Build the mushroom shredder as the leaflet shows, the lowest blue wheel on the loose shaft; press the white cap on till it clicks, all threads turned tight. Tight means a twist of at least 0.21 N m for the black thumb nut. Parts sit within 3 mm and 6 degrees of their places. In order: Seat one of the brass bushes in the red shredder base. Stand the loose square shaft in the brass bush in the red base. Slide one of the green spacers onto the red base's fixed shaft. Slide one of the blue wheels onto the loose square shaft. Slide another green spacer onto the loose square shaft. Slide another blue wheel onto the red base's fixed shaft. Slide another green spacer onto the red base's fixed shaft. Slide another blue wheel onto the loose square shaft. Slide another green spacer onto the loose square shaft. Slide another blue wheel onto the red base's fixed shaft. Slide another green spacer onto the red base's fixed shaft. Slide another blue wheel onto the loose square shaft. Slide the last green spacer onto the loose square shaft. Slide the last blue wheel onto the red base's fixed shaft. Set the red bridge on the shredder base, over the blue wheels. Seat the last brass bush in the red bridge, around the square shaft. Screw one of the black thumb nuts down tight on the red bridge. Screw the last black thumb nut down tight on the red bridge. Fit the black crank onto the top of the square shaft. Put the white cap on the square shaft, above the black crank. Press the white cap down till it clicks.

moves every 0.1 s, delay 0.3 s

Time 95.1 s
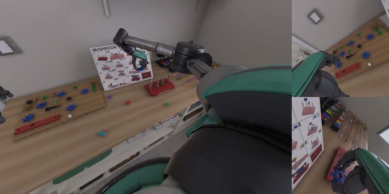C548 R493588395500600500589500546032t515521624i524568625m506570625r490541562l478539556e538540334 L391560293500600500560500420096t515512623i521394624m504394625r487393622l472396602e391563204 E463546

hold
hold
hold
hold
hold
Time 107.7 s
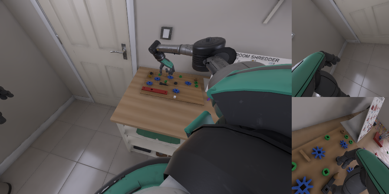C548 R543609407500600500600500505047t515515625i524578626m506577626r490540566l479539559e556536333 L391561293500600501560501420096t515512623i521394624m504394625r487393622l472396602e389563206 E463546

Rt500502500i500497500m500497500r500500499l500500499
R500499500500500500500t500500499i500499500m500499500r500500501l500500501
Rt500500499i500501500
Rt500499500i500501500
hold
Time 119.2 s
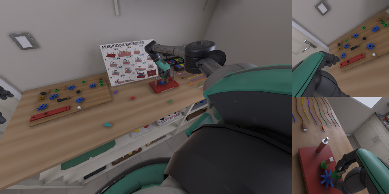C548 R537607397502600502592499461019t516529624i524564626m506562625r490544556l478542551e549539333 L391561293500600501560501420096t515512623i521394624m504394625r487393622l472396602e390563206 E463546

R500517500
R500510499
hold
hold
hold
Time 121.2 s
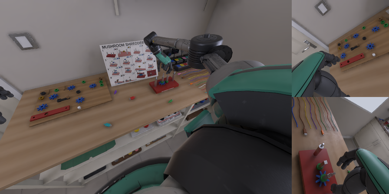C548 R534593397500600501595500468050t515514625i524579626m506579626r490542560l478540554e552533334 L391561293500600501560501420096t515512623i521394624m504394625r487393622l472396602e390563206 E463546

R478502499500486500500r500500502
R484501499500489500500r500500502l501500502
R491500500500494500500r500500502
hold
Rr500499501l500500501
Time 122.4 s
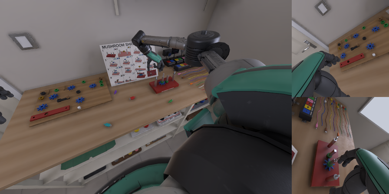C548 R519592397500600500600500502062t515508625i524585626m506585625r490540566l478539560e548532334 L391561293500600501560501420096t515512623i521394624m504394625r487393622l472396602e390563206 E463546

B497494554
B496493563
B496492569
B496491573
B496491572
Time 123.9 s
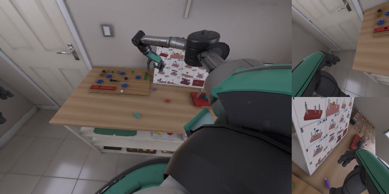C548 R519593397500600500600500502062t515508625i524585626m506585625r490540566l478539560e548532334 L391561293500600501560501420096t515512623i521394624m504394625r487393622l472396602e389563206 E463546

hold
R493503499500495500500
R485506499500490500500
R477509499500486500500
R473511499500483500500
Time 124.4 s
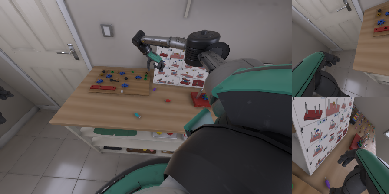C548 R519593397500600500600500502062t515508625i524585626m506585625r490540566l478539560e548532334 L391561293500600501560501420096t515512623i521394624m504394625r487393622l472396602e390563206 E463546

R471511499501481500500
R472511500501481500500
R472511499500481501500
R473511499500481501500
R472510499501481500500
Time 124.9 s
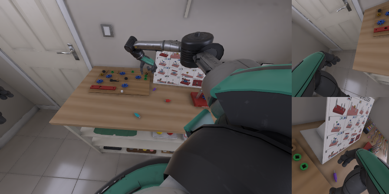C548 R505598397500600500595500532062t515508625i524585626m506585625r490540566l478539560e544533334 L391561293500600501560500420096t515512623i521394624m504394625r487393622l472396602e390563206 E463546

R472510499501482500500
R472509499500482500500
R472509499500481500500
R472509499501481501500
R473508499501482501500
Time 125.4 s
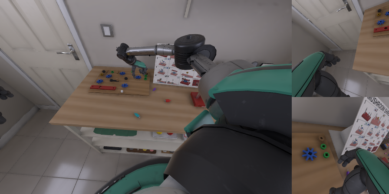C548 R490604396500600500578500563062t515508625i524585626m506585625r490540566l478539560e539535334 L391561293500600501560501420096t515512623i521394624m504394625r487393622l472396602e390563206 E463546

R472508499500482500500
R472508500500481500500
R472511499500482501500
R475515499501484501500
R483520500501488501500
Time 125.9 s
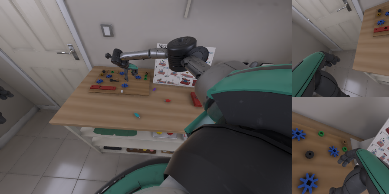C548 R474609396501600500551500586062t515508625i524585626m506585625r490540566l478539560e533537333 L391561293500600501560501420096t515512623i521394624m504394625r487393622l472396602e390563206 E463546

R492522500500494500500
R498515500
hold
hold
hold
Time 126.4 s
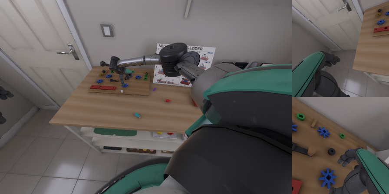C548 R465619395500600499531500595062t515508625i524585626m506585625r490540566l478539560e527541332 L391561293500600501560501420096t515512623i521394624m504394625r487393622l472396602e390563206 E463546

R499500499
R499502499
R498504499
R498505499500500501500
R499505499
R500504499
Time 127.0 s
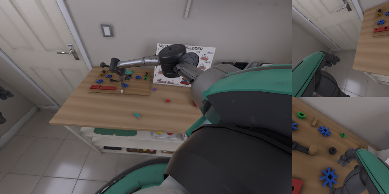C548 R465620395500600500531500595062t515508625i524585626m506585625r490540566l478539560e527542331 L391561293500600501560501420096t515512623i521394624m504394625r487393622l472396602e390563206 E463546

R500504499
R500505500
R500505500
R500504500
R500504500
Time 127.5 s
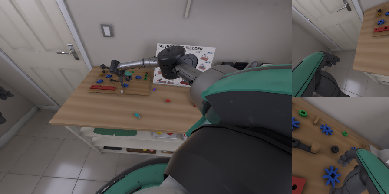C548 R464623395499600500531501595062t515508625i524585626m506585625r490540566l478539560e526544331 L391561293500600501560501420096t515512623i521394624m504394625r487393622l472396602e390563206 E463546

R500505500
R500505499
R500505499
R500505500
R500505500501500500500
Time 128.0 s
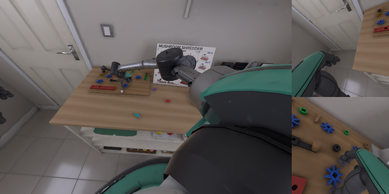C548 R464625395499600500531501595062t515508625i524585626m506585625r490540566l478539560e525545330 L391561293500600501560501420096t515512623i521394624m504394625r487393622l472396602e390563206 E463546

R500499499500500500500
hold
hold
hold
hold
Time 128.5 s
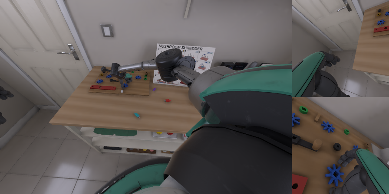C548 R464626395499600500531500595061t515508625i524585626m506585625r490540566l478539560e525546330 L391561293500600501560501420096t515512623i521394624m504394625r487393622l472396602e390563206 E463546

hold
R500501500
R500502500
R500502500
hold
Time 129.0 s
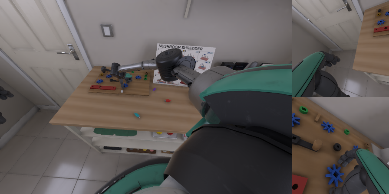C548 R464626395499600500531500595061t515508625i524585626m506585625r490540566l478539560e525546330 L391561293500600501560501420096t515512623i521394624m504394625r487393622l472396602e390563206 E463546

hold
R500502500500500500500t500504500i500496500m500495501
R500502500501500500500t500510500i500490500m500489501
Rt500511500i500489500m500488500
Rt500511500i500488500m500487500
Rt501511500i500488500m500489500
Rt501511500i500493500m500495500
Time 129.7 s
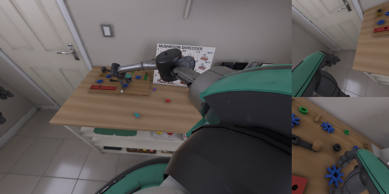C548 R464626395499600501531499595055t515511625i524581626m506581626r490540566l478539560e524546330 L391561293500600501560501420096t515512623i521394624m504394625r487393622l472396602e390563206 E463546

Rt501502499i500498499m500499499
Rt501502499m500500499r500500498l501501499
R501501501t501506499i499496499m500497499l501501498
R501491500500500499500r500500497l500500498
R502478501500499499500m500497500r500501498l500500498
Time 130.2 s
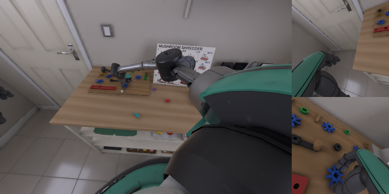C548 R464626395499600501531500595035t515518625i524568626m506567625r490540566l478539560e525546330 L391561293500600501560501420096t515512623i521394624m504394625r487393622l472396602e390563207 E463546

R507467501500497499500
R516462501500495499500
R524462502500491500500
R529467502499489500500
R527474502499490500500
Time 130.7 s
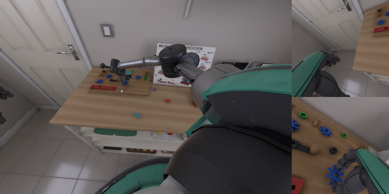C548 R465618395500600501529499596031t515520625i524568626m506565625r490541563l479540557e529541332 L391561293500600501560500420096t515512623i521394624m504394625r487393622l472396602e390563206 E463546

R521480502500492500500
R511489501
hold
hold
hold
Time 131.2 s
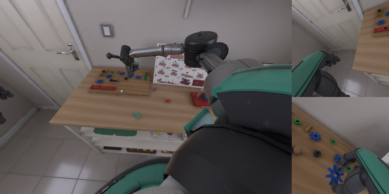C548 R478602396500600501513499599031t515520625i524567626m506565625r490541563l479540557e549532334 L391560293500600501560501420096t515512623i521394624m504394625r487393622l472396602e389563206 E463546

hold
B495497493
B487491482
B477485470
B469480461
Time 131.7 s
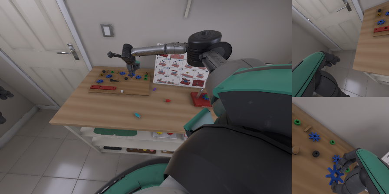C548 R479601396500600501512499599031t515520625i524568626m506565625r490541563l479540557e550532334 L391561293500600501560500420096t515512623i521394624m504394625r487393622l472396602e390563206 E463546

B463477452
B459475447
B458474445
B460475447
B463477452
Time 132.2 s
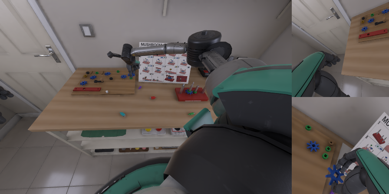C548 R479602396501600501512499599031t515520625i524568626m506565625r490541563l479540557e550532333 L391561293500600500560500420096t515512623i521394624m504394625r487393622l472396602e390563206 E463546

B469481459
B476485469
B485491480
hold
hold
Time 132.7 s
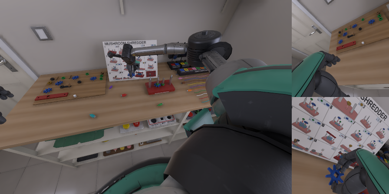C548 R478601396500600501512499599031t515520625i524567626m506565625r490541563l479540557e549532334 L391560293500600501560501420096t515512623i521394624m504394625r487393622l472396602e388563206 E463546

hold
hold
hold
R503498499500500500500
hold
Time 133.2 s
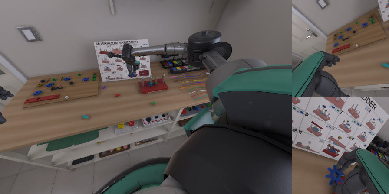C548 R479602396501600501512499599031t515520625i524567626m506565625r490541563l479540557e551532334 L391561293500600501560500420096t515512623i521394624m504394625r487393622l472396602e390563206 E463546

hold
Rt499504499i500496499r500500499l500500499
hold
R503498500500499500500
R513494500500495500500
